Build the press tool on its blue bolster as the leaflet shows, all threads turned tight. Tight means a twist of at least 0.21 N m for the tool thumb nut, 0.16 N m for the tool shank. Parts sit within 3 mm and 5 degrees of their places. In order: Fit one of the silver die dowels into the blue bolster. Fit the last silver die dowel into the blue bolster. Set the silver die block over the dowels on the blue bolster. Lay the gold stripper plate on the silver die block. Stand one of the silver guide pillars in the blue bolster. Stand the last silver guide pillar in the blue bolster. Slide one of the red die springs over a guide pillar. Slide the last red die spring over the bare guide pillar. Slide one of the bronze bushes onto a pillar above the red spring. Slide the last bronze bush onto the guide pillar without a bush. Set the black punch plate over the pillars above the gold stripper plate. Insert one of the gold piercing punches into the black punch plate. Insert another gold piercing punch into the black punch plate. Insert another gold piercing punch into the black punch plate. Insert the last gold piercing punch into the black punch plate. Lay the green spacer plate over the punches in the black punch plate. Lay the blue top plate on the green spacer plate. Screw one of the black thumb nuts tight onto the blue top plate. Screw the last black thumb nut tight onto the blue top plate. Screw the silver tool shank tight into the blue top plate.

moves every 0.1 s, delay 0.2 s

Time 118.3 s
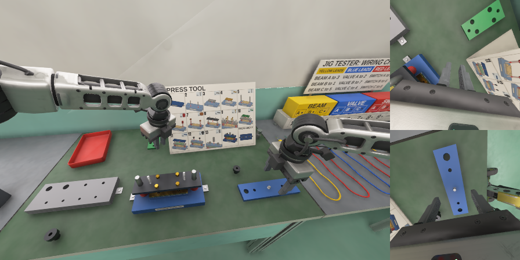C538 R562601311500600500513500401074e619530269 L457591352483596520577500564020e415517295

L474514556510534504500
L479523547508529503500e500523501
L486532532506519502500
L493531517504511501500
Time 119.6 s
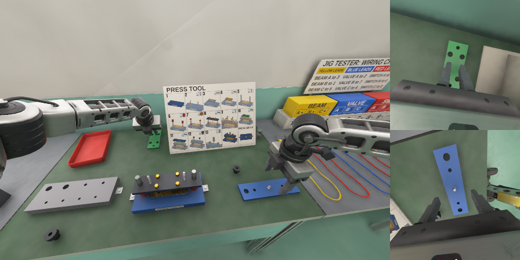C538 R563601311500600500513500401074e619530269 L444607379495591542599500512020e415533296

L501500500500500500540
L501500499500500500514
L500500500
hold
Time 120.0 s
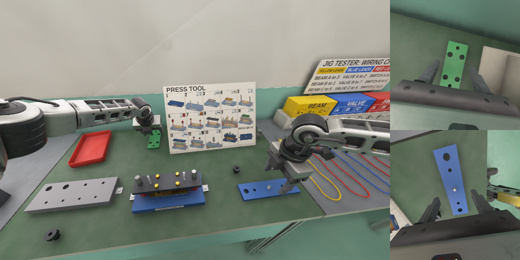C538 R562601311500600500513500401074e619530269 L445607379495591542599500512074e416533296

L500507500
L500517500
L500522501
L501518501
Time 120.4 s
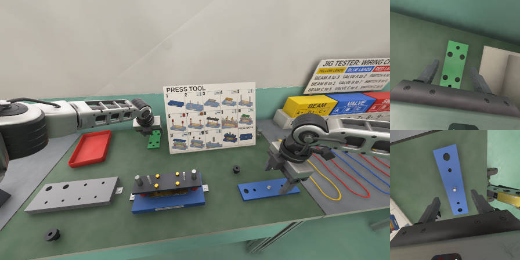C538 R562601311500600500513500401074e619530269 L444610380495591542599500512074e416535296

L501510500
hold
hold
hold
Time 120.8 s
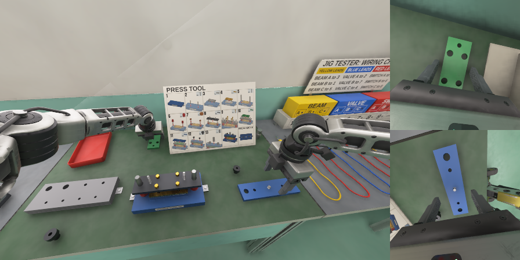C538 R562601311500600500513500401074e619530269 L444615380495591542599500512074e418538296

L500500500500500500460
L500500500500500500460
L500500500500500500460
L501500500500500500490
L501492500500500500490
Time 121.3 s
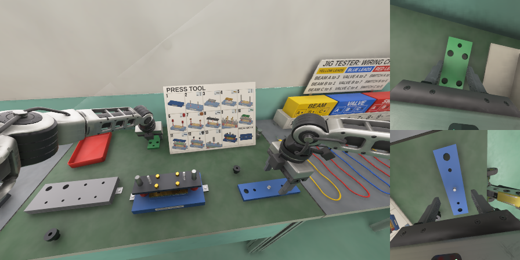C538 R563601311500600500513500401074e619530269 L444615380495591542599500512056e418538296

L501477499500499500490
Re501500500 L503458492501494500500e489469498
L508445479501486500500e487457496
L515450465500477500500e492457495
L520463452500469500500e500463496
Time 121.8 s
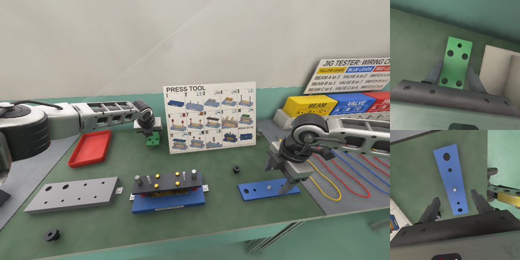C538 R563601311500600500513500401074e619531269 L446601375491591541598500521056e414528295

L523474443500464500500e507470498
L524480439500461500500e512478500
L525482438500460500500e518482502
L526483437499460500500e521485503
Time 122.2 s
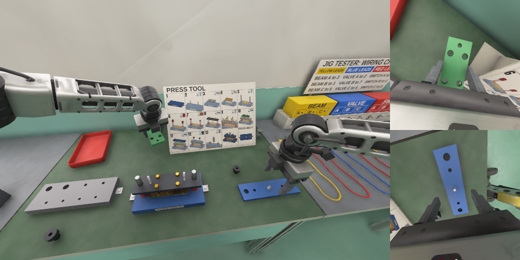C538 R563601311500600500513500401074e619531269 L455589353473591532575499566056e416515294

L527483436499460500500e522487503
L527484436500460500500e522490503
L526487439500462501500e519492502
L524492446500466501500e518495502
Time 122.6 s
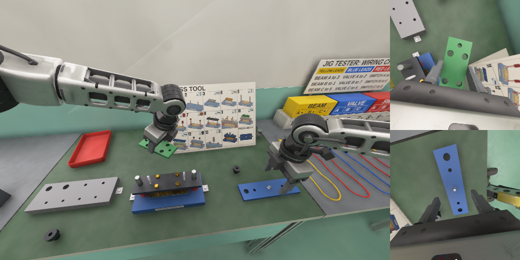C538 R562601311500600500513500401074e619531269 L466582326460591512527499596056e424509295

L518499460499475500500
L510505477499486500500
L504506490499494500500
L502503496
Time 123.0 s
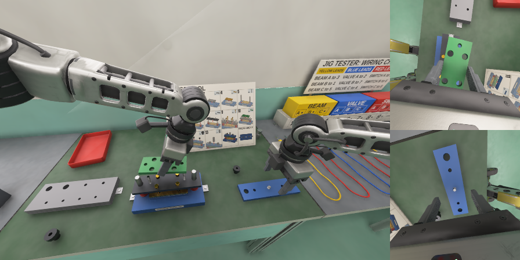C538 R562601311500600500513500401074e619531269 L473582309458591496490500600056e430509296

L501500498500499500500
hold
L500498500
hold
